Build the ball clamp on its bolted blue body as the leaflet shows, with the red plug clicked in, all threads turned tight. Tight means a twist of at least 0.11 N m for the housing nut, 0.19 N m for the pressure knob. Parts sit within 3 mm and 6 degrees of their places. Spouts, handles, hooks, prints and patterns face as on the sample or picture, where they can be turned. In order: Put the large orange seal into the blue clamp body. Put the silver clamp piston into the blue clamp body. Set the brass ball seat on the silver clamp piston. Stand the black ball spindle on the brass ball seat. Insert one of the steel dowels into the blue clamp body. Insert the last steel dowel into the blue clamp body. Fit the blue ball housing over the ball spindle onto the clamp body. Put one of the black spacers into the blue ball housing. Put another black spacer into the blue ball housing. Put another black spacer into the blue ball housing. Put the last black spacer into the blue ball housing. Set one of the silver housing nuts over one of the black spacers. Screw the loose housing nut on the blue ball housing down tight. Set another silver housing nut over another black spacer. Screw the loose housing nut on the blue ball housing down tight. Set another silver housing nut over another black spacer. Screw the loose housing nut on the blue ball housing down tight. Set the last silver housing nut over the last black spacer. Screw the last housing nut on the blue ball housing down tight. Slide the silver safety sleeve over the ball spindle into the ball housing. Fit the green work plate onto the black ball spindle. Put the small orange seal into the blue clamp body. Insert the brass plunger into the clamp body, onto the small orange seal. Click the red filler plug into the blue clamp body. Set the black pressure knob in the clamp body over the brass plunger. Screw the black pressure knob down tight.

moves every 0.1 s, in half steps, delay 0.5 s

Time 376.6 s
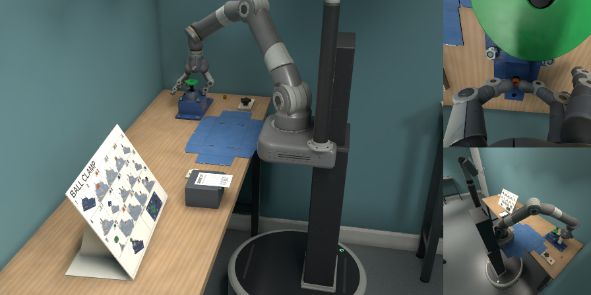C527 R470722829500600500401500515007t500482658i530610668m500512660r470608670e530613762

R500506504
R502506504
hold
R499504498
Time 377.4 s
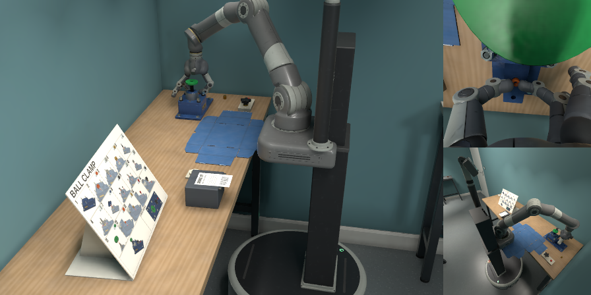C527 R469725829500600500401500515007t500481658i530606670m500512660r470608670e530614763

R500500500
hold
Rt500502499i500499501m500497498r500505497
Rt500501500i500499500m500499500r500502499
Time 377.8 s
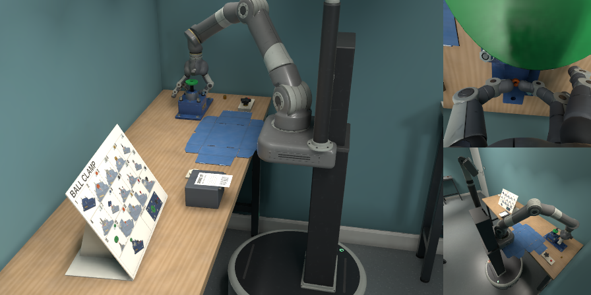C527 R469725829500600500401500515007t500482658i530606670m500512660r470608670e530614763

R500498500t500499500i500500499m500501500r500499500
Rt500498500i500501500m500502500r500498501
Rt500496500m500504500
Rt500497500i500508496m500506500r500506496
Ri500512492r500512492
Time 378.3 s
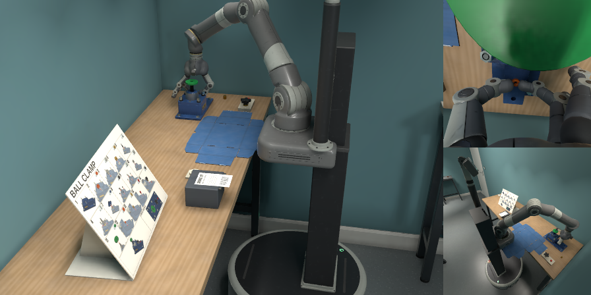C527 R469725829500600500401500515007t500481658i530606670m500512660r470609669e530614763

Ri500513490m500504500r500513490
Ri500511491r500510492
hold
Ri500504496r500505496
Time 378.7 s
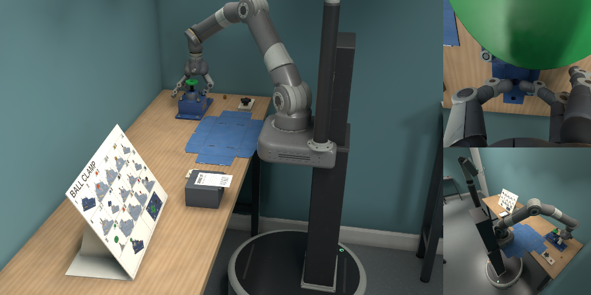C527 R469725829500600500401500515012t500479658i530607670m500514660r470608670e530614763

Rt500501500i500502498r500504496
Ri500502499
R500498500r500503497
Rr500505496
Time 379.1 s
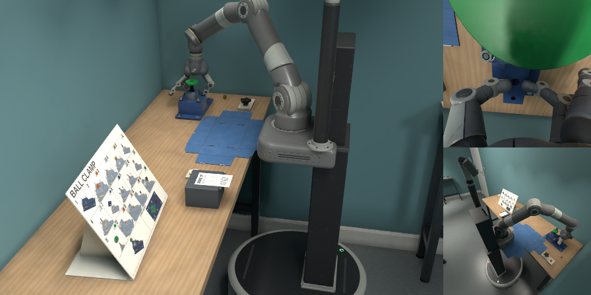C527 R469725829500600500401500515017t500478658i530621660m500519660r470620662e530614763

hold
Rr500503497
hold
hold
R503484501
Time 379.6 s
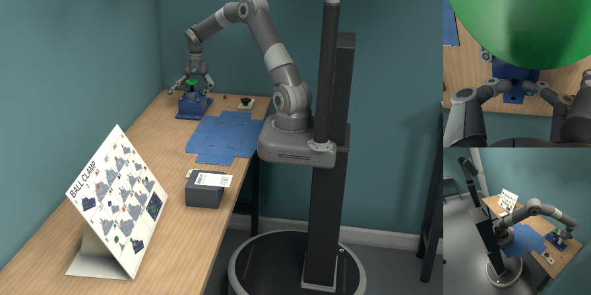C527 R469725829500600500401500515017t500479658i530625657m500519660r470621660e530614763

R509470505500502500500t500496500m500504500
R532472516500508500500t500495500m500505500
R556484531502512499500
R572494542502514499500
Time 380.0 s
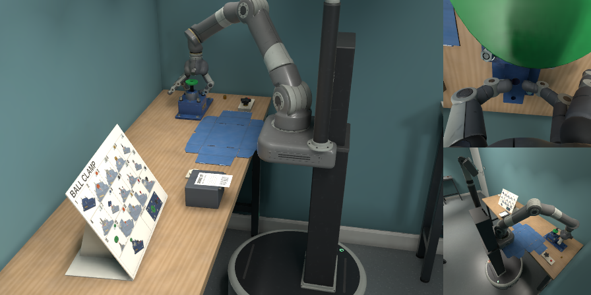C527 R469725829500600500401500515017t500479658i530625657m500519660r470625657e530614763

R576496544503516501500
R579496547503516501500
R580496545502516499500
R571500540501514497500
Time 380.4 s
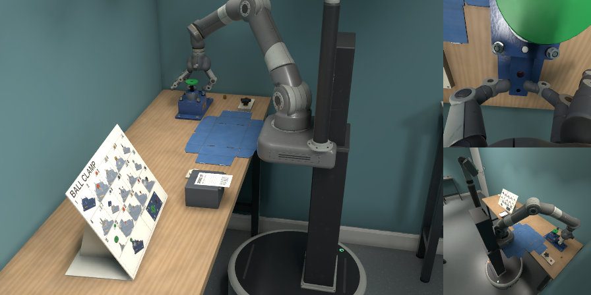C527 R474720831500600501402500519023t500476658i530625657m500523660r470625657e532612762

R556504531502512499500
R533512520500508500500
R512516508
R501514502
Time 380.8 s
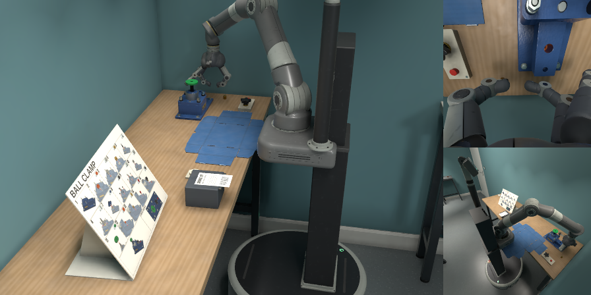C527 R491719841500600502405499530027t500474658i530625657m500524660r470625657e538610763

hold
hold
hold
hold
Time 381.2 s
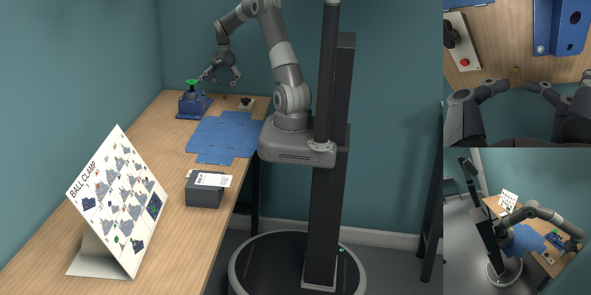C527 R502721847501600502407500537027t500474658i530625657m500524660r470625657e542611765

R502518499
R501536497
R501544497
R500540500
R500534500
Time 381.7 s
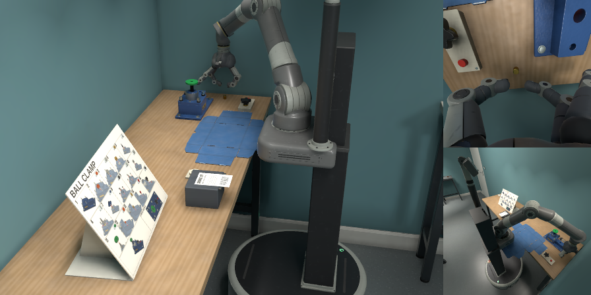C527 R501722847501600503407500537027t500474658i530625657m500524660r470625657e542611766

R500528500
R500514500
hold
hold
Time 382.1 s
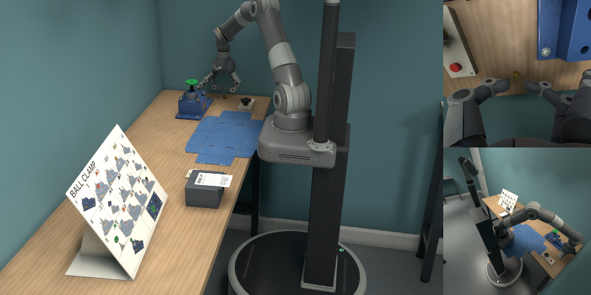C527 R502729847501600502407500537027t500474658i530625657m500524660r470625657e542613768

R500500500
hold
hold
hold
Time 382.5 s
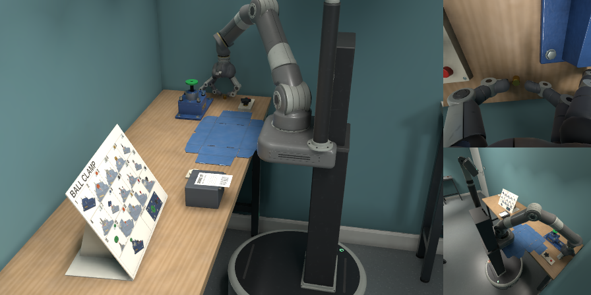C527 R502734847501600502407500537027t500474658i530625657m500524660r470625657e541615770

Rt500507500m500495500
R500502500
Rm500495500
Rt500504500m500495500
Rm500495500
Rt500503500m500495500
Rt500503500m500495500
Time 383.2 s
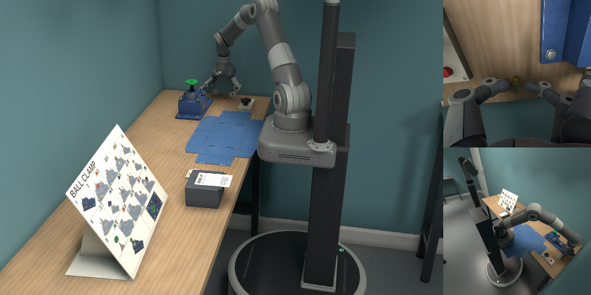C527 R502734847501600503407500537023t500476658i530625657m500522660r470625657e541615770

Rt500504500m500495500
Rt500500499m500499499
Rt500501498i500498502m500497498r500498502
Rt500502497i500494505m500495496r500493506
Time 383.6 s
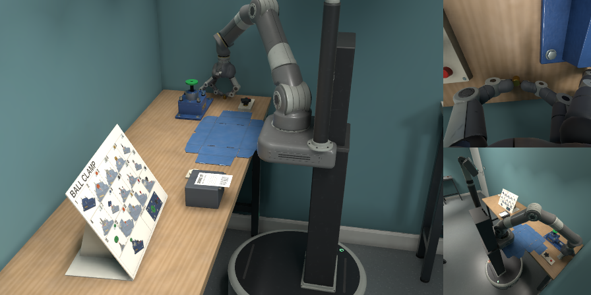C527 R502735847501600503407500537012t500481658i530625657m500516660r470625657e541616770

Ri500493506m500495497
R500496500t500503498i500492506r500492506
R500480500i500492506m500495498r500492506
R500460500i500492506r500492506
R501438497i500492505r500492505
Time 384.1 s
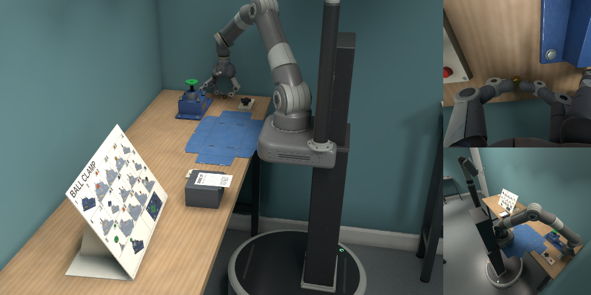C527 R502734847501600503407500537008t500482659i530625657m500514660r470625657e541616770

R497426497i500492505r500492505
R480430490i500493504r500492505
R458446475500502500500i500493504r500492505e493484479
R434472462e481490482
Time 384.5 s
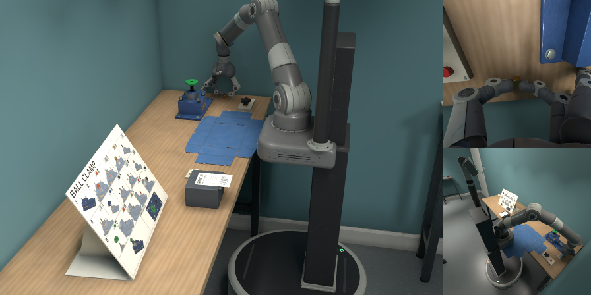C527 R502733847501600503407500537008t500482658i530616664m500514660r470616664e541615769

R419494454499502498500e466498485
R413504450499502498500i500497501e461502487
R414506452500502500500
R424506456
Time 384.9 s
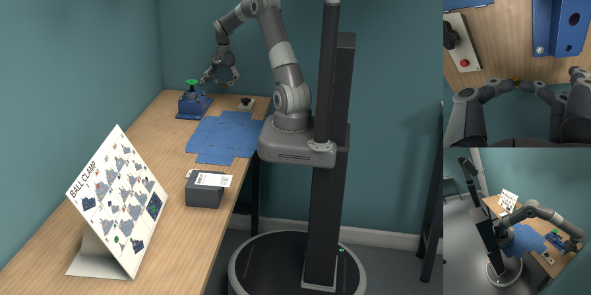C527 R500719846500600503407499537008t500482658i530606670m500514660r470606670e542610764

R438510465500502500500
R464516479
R488522492
R500516500
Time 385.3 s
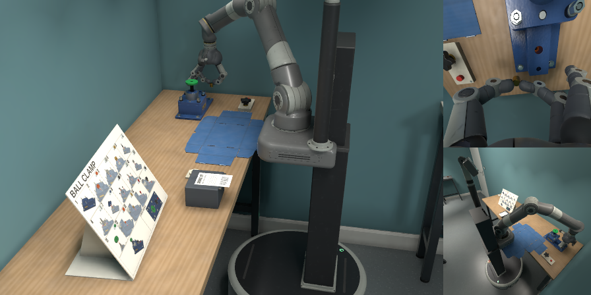C527 R483715836501600503408500539008t500482658i530601673m500514660r470601674e536609760

R501506502
hold
hold
hold
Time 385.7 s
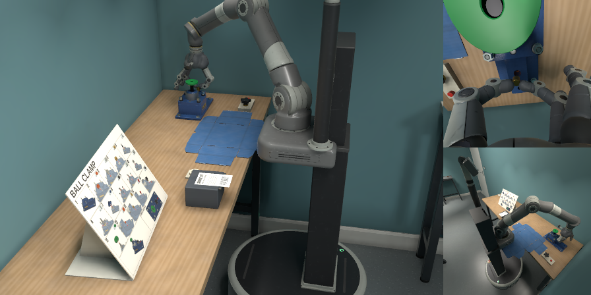C527 R470718829502600503408500540008t500482658i530600674m500514660r470601674e529610759

R497504499
R497508497
R497510499
R501508502
R502506504
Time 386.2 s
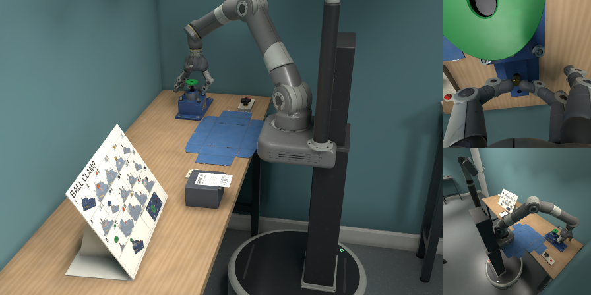C527 R470720829501600503408500540008t500482658i530600674m500514660r470601674e529611759

R502506504
R500508500
R499510498
hold
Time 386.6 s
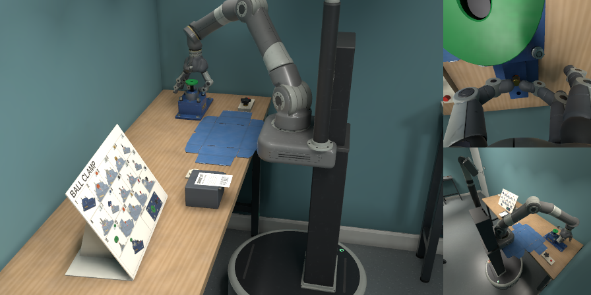C527 R470721829501600503408500540008t500482658i530600674m500514660r470601674e528611760

hold
hold
hold
R500506500
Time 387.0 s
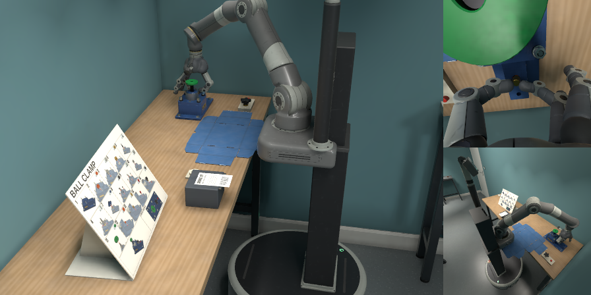C527 R470723829501600503408500540008t500482658i530600674m500514660r470601674e528612760

R500512500
R500510500
R500504500
hold
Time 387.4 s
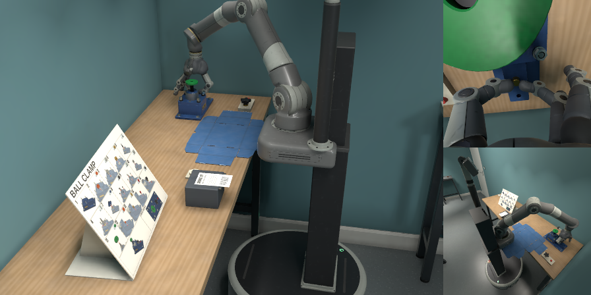C527 R470724829501600503408500540008t500482658i530600674m500514660r470601674e528612760

hold
Rt500502500m500497499
R500498500t500500501m500499500
Rt500498500m500502500
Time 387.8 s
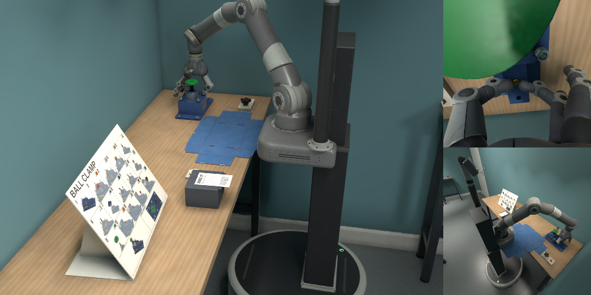C527 R470725829501600503408500540008t500482658i530600674m500513660r470601674e528613761

Rt500497500m500503500
Rt500495499i500502499m500506500r500502499
Rt500497500i500512493r500512492
Ri500519489r500516490
Ri500518488m500502500r500516489
Ri500513491r500513490
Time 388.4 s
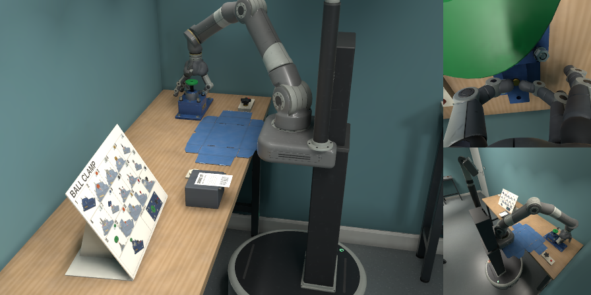C527 R470725829501600503408500540008t500482659i530600674m500513660r470601674e528613761

Ri500506494r500509493
Ri500505496r500506495
Ri500505496r500503497
Rr500501499
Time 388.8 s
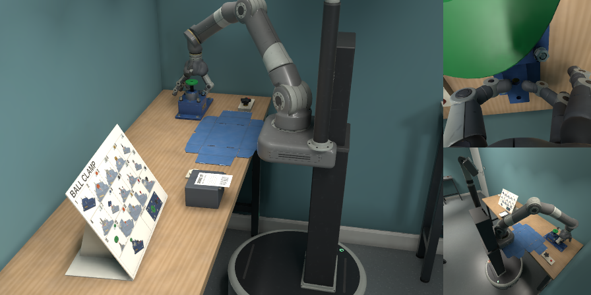C527 R470725829501600503408500540018t500478658i530610668m500519660r470610668e528613761

R500498500i500504496
hold
hold
hold
